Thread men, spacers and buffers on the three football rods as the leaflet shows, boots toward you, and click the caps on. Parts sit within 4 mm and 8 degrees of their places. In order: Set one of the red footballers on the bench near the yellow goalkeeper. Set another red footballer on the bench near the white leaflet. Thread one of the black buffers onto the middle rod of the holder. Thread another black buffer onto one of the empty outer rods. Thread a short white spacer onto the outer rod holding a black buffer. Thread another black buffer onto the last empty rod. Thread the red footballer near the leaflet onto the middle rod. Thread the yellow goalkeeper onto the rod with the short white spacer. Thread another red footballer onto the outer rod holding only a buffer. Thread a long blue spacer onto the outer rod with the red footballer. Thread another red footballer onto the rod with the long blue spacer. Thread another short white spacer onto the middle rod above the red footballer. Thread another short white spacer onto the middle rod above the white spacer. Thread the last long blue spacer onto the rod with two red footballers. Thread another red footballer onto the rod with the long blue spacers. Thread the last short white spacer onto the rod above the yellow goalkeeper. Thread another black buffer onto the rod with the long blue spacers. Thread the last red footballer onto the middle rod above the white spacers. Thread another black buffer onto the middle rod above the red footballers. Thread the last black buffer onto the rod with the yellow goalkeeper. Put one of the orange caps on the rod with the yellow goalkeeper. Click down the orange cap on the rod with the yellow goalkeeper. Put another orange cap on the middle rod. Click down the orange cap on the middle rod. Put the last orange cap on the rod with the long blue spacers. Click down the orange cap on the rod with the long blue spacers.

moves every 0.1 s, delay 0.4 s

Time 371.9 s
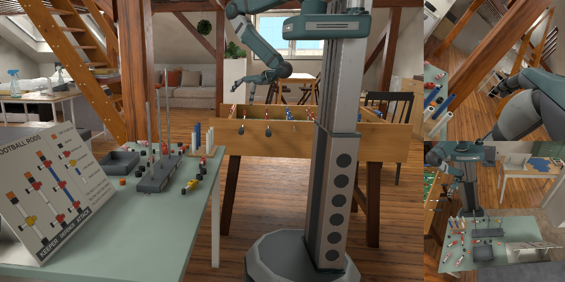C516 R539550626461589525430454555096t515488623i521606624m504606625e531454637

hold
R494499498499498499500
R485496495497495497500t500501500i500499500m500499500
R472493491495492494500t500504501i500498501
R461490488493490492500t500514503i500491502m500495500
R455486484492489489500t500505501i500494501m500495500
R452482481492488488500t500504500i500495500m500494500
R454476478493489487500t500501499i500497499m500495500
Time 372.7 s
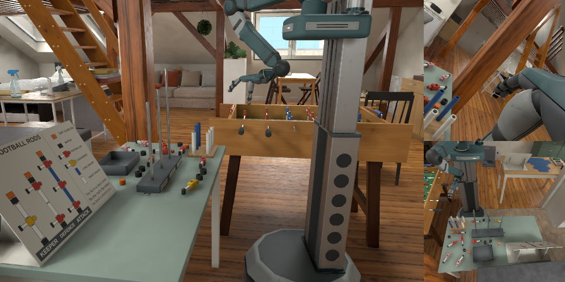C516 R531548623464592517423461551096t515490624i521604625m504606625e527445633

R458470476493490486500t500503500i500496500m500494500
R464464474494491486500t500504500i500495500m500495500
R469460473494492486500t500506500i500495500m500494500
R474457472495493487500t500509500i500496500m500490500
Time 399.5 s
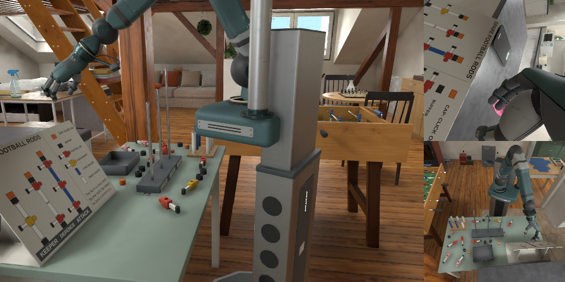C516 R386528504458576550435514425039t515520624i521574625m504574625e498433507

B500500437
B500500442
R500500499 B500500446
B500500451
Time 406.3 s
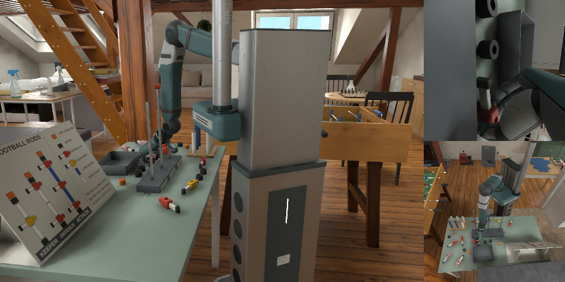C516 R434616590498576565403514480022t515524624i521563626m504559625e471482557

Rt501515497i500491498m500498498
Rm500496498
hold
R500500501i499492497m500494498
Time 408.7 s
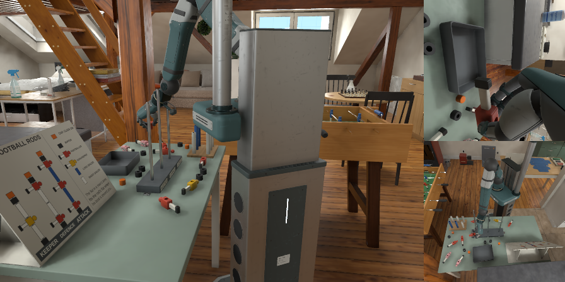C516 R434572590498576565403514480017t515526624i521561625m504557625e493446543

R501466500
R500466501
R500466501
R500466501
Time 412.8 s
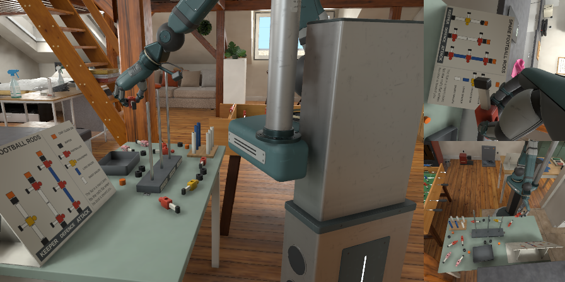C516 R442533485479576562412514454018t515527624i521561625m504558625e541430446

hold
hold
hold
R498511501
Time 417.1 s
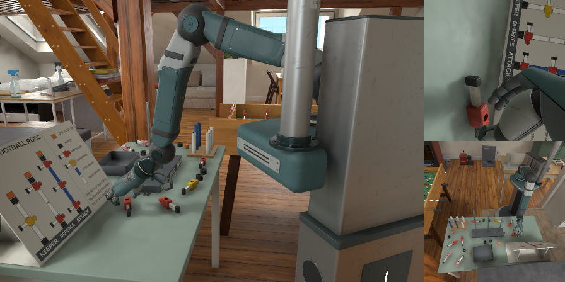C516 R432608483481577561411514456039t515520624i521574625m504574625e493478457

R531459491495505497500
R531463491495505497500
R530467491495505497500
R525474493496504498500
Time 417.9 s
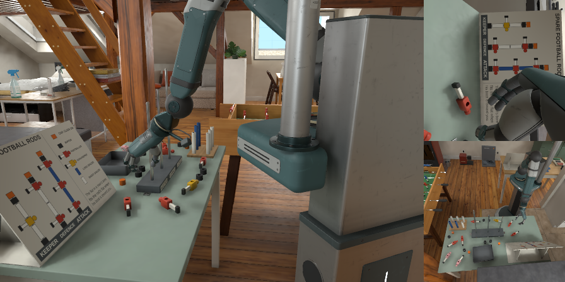C516 R452578475492585552407513465038t516520624i521573625m504573625e515447450

hold
hold
B500500499
B500500489
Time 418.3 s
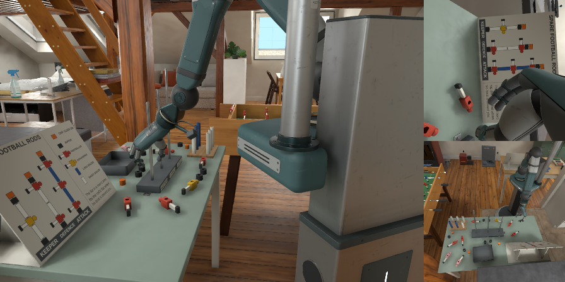C516 R455576474494586551407514466038t516520624i521573625m504573625e518444449

B500500471
R501500501 B500500453
B500500444
B500500447
B500500459
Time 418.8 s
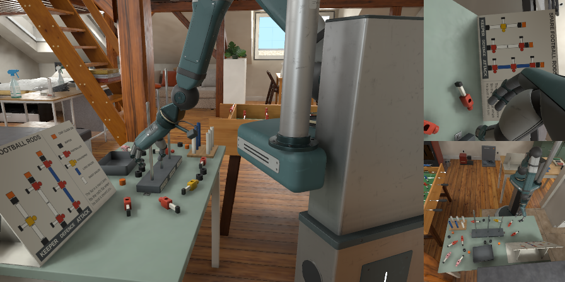C516 R457576478496586551406514469038t516520624i521573625m504573625e519444451

B500500478
B504500491
B513500494
R500500501 B524500487
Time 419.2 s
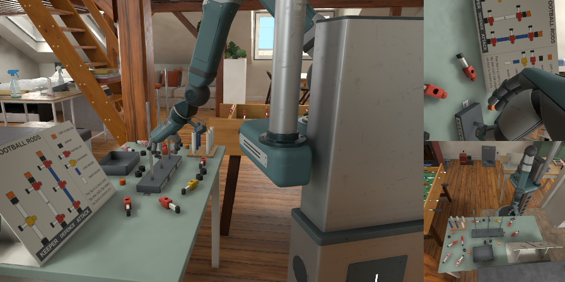C516 R467576495504586551402514483038t516520624i521573625m504573625e524444459

B536499480
B546499473
B554499469
B561498465
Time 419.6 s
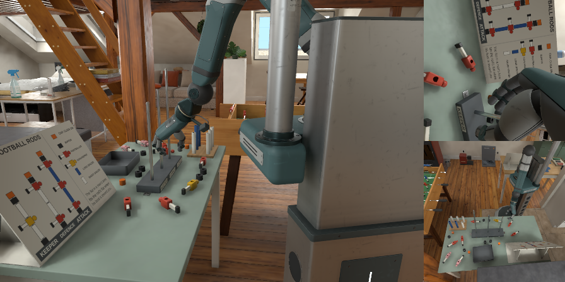C516 R469575502505586551402514486038t516520624i521573625m504573625e525444465

B566498461
B568498461
B568498461
B566497461
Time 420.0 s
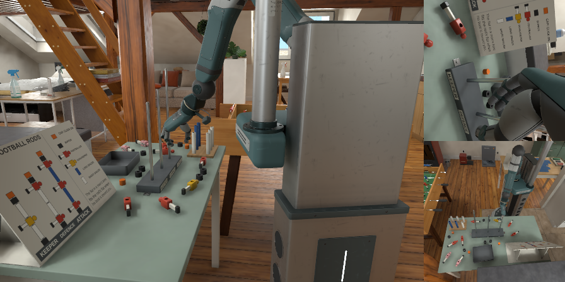C516 R475576538510586550401514496038t516520624i521573625m504573625e527444491

B562498464
B556498469
B549499473
B539499477
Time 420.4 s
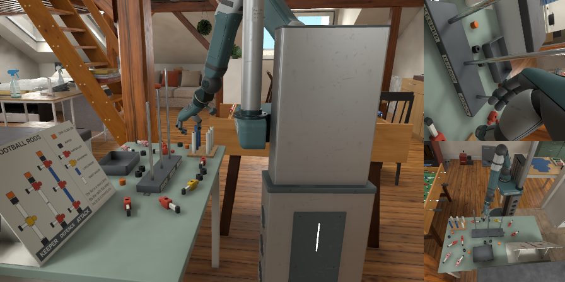C516 R485576572515586549401514506038t516520624i521573625m504573625e532444524

B528499484
B516499491
hold
hold
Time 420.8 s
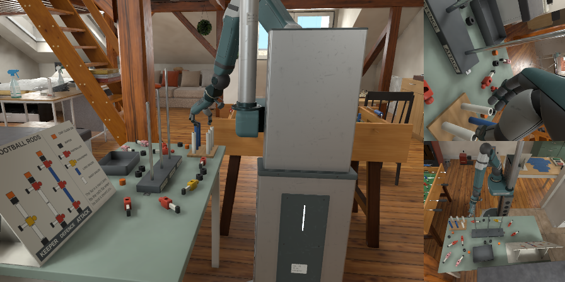C516 R495576600519586547402514514038t516520624i521573625m504573625e538444548

hold
hold
hold
hold
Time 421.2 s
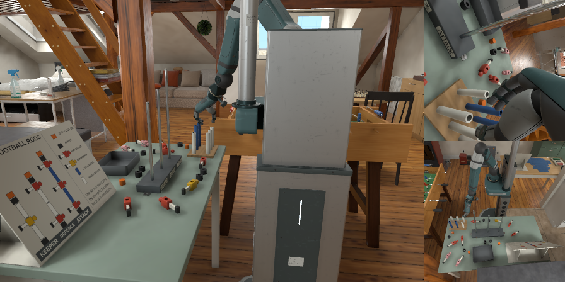C516 R497576605520586547402514516038t516520624i521573625m504573625e540444552

hold
R496502490499499501500 B500500500
R491505478497499502500
R486508465495498502500
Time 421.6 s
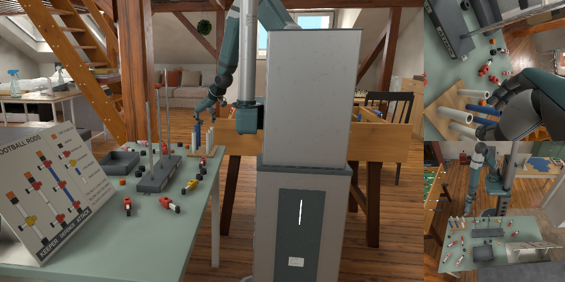C516 R498576605520586547402514516038t516520624i521573625m504573625e540444552

R482511457494497502500
R480512452494496503500
R479512449493496503500
R478512447493496503500
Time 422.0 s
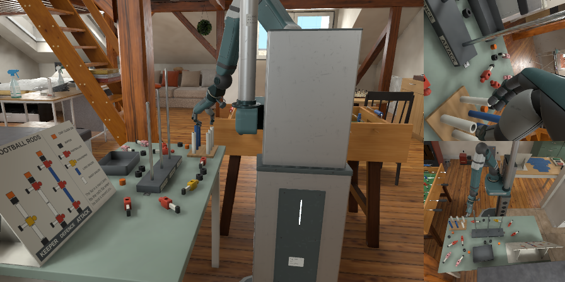C516 R494578597518588544402513514038t516520624i521573625m504573625e537444550

R478513447493495502500
R477513447493495502500
R477513447493495503500
R476514447494495504500
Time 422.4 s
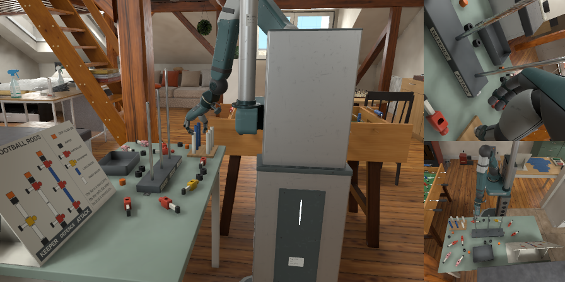C516 R485583577512592537401510507038t516520624i521573625m504573625e530446544

R474514449494495504500
R470514456494496504500
R466515466495497504500
R459515481497497503500
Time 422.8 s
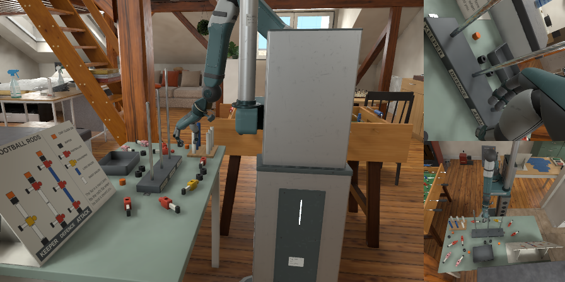C516 R475589556506595529400506499038t516520624i521573625m504573625e521450536

R453514494500496501500
R454512503504492500500
R459510506508489499500
R467508506510487499500
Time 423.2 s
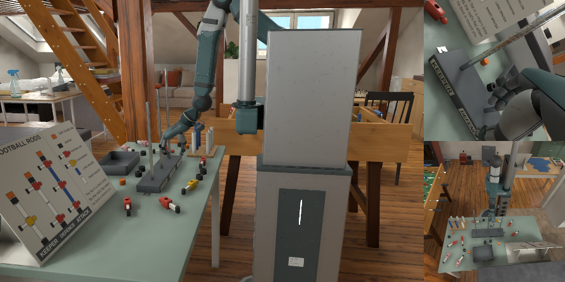C516 R458596542500597524400501494038t516520624i521573625m504573625e511457530

R474506506510487499500
R480505505509488499500
R484504504509489500500
R486504504509489500500
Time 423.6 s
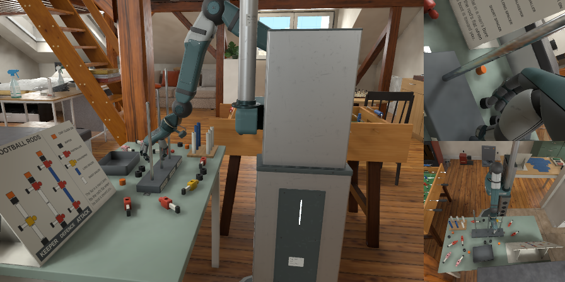C516 R444599545498595533402505480038t516520624i521573625m504573625e505466530

R487503504508489499500
R489503503507491499500
R492502503506493500500
R496501502
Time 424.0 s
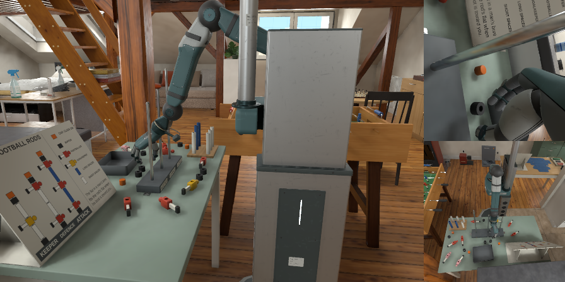C516 R436601548493590544407509465038t516520624i521573625m504573625e502470530

R499501500501499500500
R500500500
hold
hold
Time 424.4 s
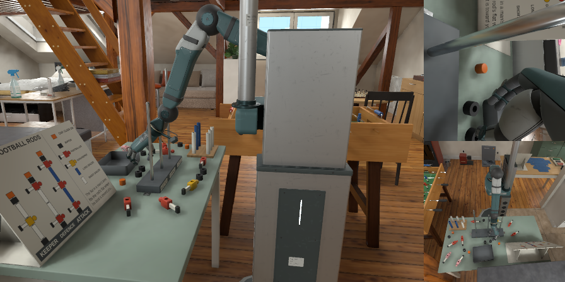C516 R432602549489586550411514457038t516520624i521573625m504573625e501473530

hold
R493507501
R487515502
R488523502
R492528502t500504500i500495500m500495500
R497525501
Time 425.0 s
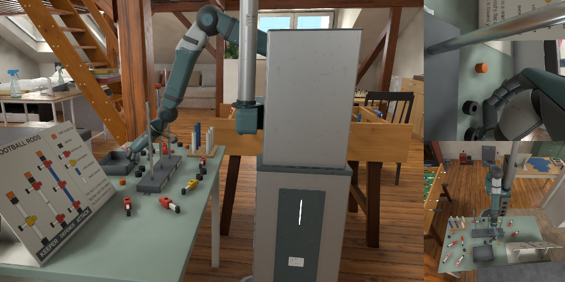C516 R432602550489586550411514457038t516520624i521573625m504573625e500474530

R499519500t500504500i500495500m500495500
R500510499t499504500i500495500m500495500
Rt499504500i500495500m500495500
Rt500504500i500495500m500495500
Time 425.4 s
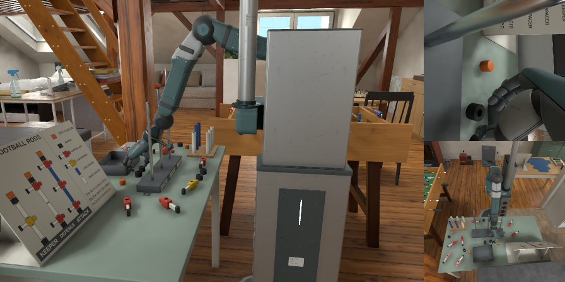C516 R427613551489586550411514457034t516522624i521571626m504571625e496484531

Rt500499500i500499500m500495500
Rm500495500
Rt500502500i500497500m500500499
Rt501510498i500494498m500500499
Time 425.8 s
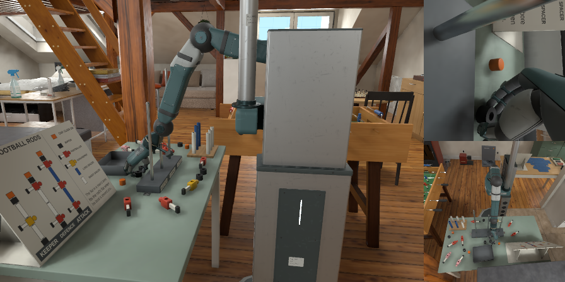C516 R427616550489586550411514457024t515526624i521566626m504565625e496486531

Rt501516496i500490497m500499498
Rt501518495i500489496m500495498
Rt501512497i500492498m500497499
R501498500
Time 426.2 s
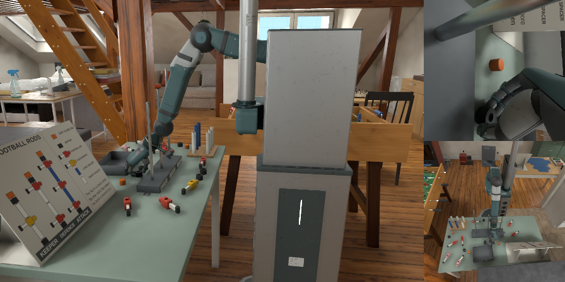C516 R427616550489586550411514457024t515525625i521565626m504562625e496486531

R500489500
R500478500m500496499
R500470500
R500466500
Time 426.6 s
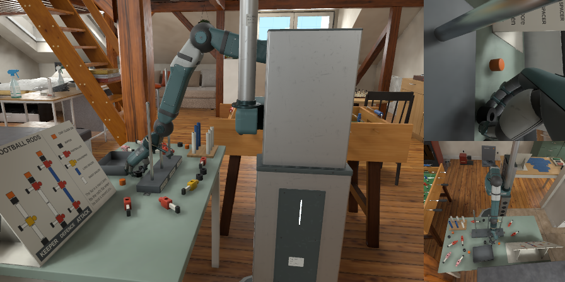C516 R427616550489586550411514457021t515528624i521564625m504563625e496486531

R500465500
R500465500
R501466501
R501466501
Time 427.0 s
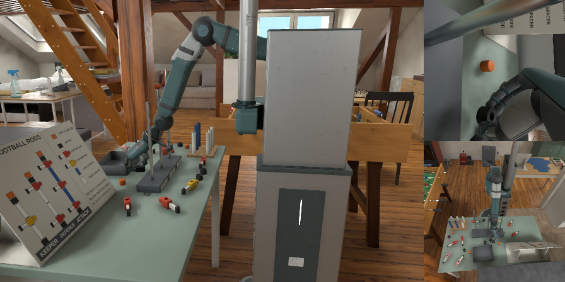C516 R427607550489586550411514457021t515527624i521564626m504563625e499477530

R500465501
R500465500
R500465500
R500466500
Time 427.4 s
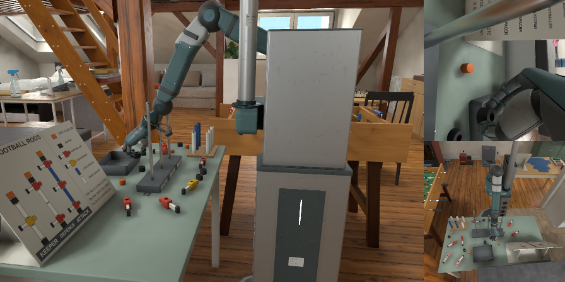C516 R427592550489586550411514457020t515528624i521563625m504563625e505466529

R500466501
R500466501
R500466501
R500466500
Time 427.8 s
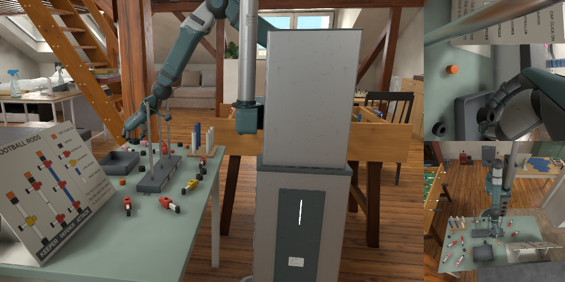C516 R427578550489586550411514457020t515528624i521563625m504563625e512456527

R500465500
R501464500
R505460501
R510454501
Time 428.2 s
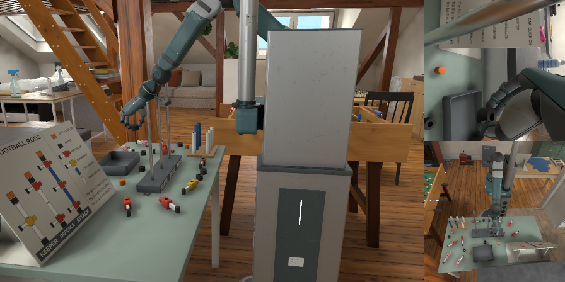C516 R427563550489586550411514457020t515528624i521563625m504563625e519449526

R516450501500501500500
R521449502t502511497m501495498
R526451503500502500500t502513497i499492498
R529454504500502499500t502514496i499491497m501494497
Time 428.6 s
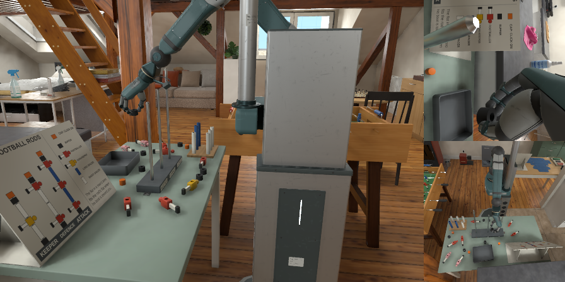C516 R429545550489586550411514457020t515528624i521563625m504563625e528441524

R530459505500502499500t501515496i499490497
R529467505500502500500
R524480505500502500500m500495498
R518493504500502499500
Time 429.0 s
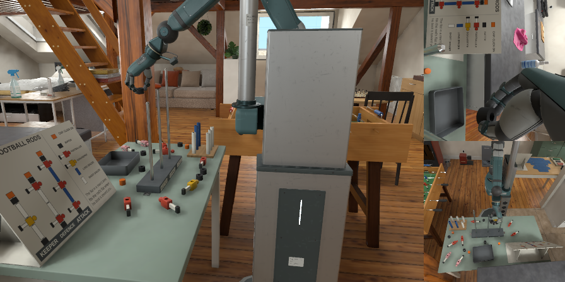C516 R438526551489586550410513458020t515528624i521563625m504563625e545432521

R511506503t501510498i500494498m500496499
R505512502
R501510501
hold
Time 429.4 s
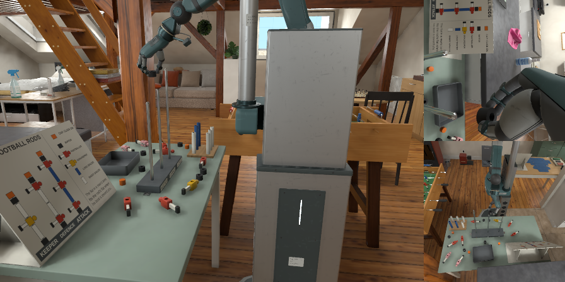C516 R449515552491586551409513461020t515528624i521563625m504562625e557428518

hold
hold
R500508500
R500515500
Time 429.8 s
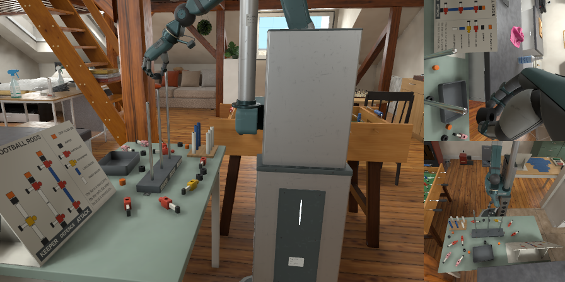C516 R451518552492586551409514461020t515527624i521563625m504562625e556428518

R500518500
R500516500
R500510500
hold
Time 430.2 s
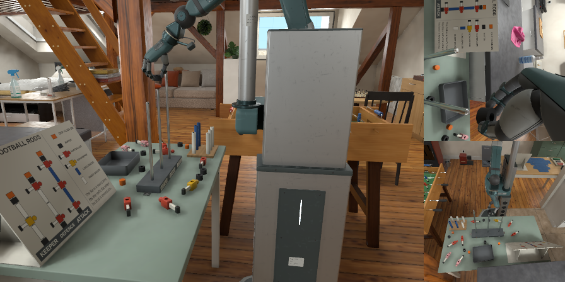C516 R451521552492586551409514461020t515527624i521563625m504562625e555429519

hold
hold
R500501500
R500503500
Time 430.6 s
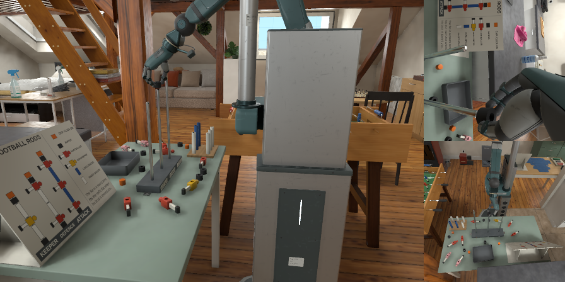C516 R451526552492586551409514461020t515527624i521563625m504562625e553429519

R500504500
R500504499
R500504499
R500505500
R500505500
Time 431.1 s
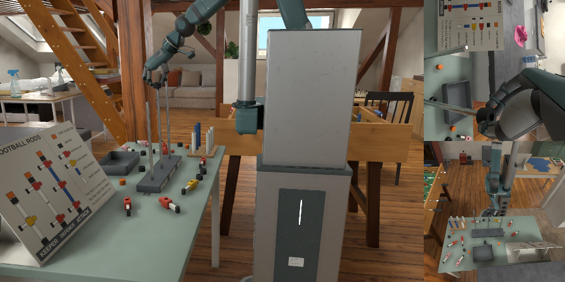C516 R451527552492586551409514461020t515527624i521563625m504562625e552429520

R500504500
R500504500
R501505500
R501504500
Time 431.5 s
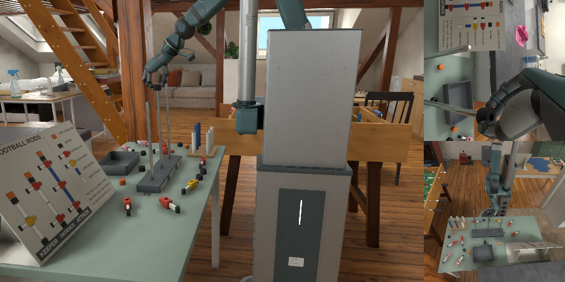C516 R451529552492586551409514461020t515527624i521563625m504562625e551430520

hold
hold
R500500500
hold
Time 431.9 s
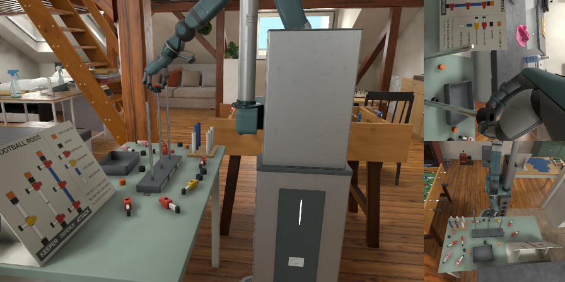C516 R451531552492586551409514461020t515528624i521563625m504562625e550430520

R500506500500501501500
R500516500499502502500t500511497
R500530501498504505500
R500542501497506508500t500512497
R501550500497506509500t500511497
R500554500498504507500
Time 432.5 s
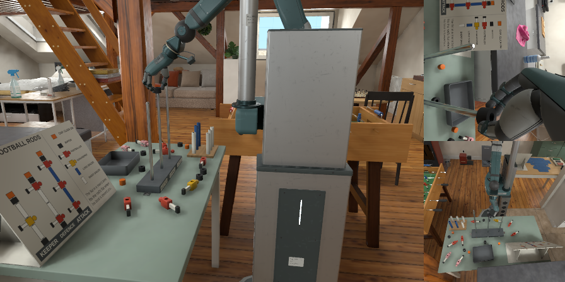C516 R451532552491586551408513462020t515527624i521562625m504562625e549431521

R500556500499503504500
R500557500499501502500
R500558499
R499558500
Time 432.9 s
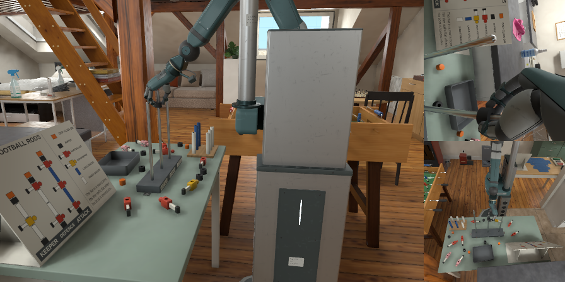C516 R451550553486587548405502469020t514528624i521562625m504563625e537436524

R499558500
R499557500
R500554499t502511498i499495499m500495498
R500549499
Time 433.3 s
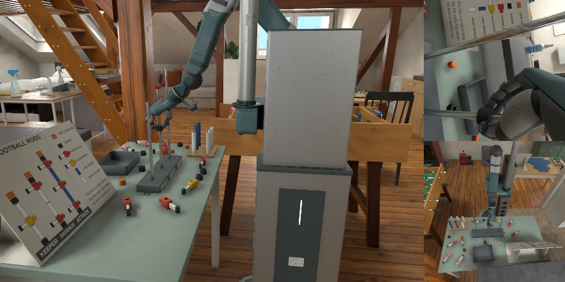C516 R451575552485587548404500470020t514527624i521562625m504563625e519449530

R500540500
R499529500t501511497
R499517500
Rt500512497i500494498
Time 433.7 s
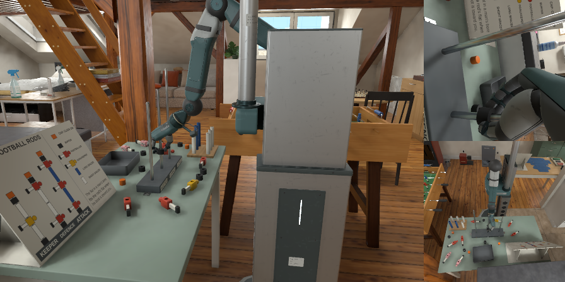C516 R450600552485587548404500470020t515527624i521563625m504562625e505467533

Rt500506499i500497499m500498499
Rt501500500i500501500m500500501
Rt501498500i500503500m500502500
Rt501496500i500505500m500504500
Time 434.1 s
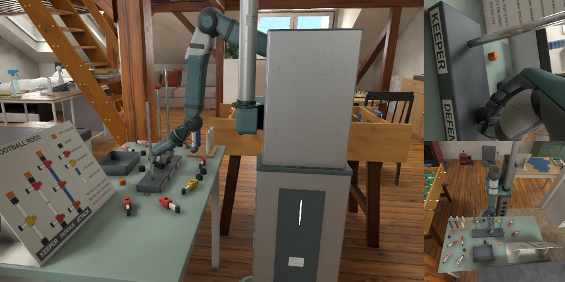C516 R450609553485587548405500470020t515527624i521562625m504562625e501475535

Rt500491500i500512500m500512499
Rt500490500
Rt500495500
Rt500499500
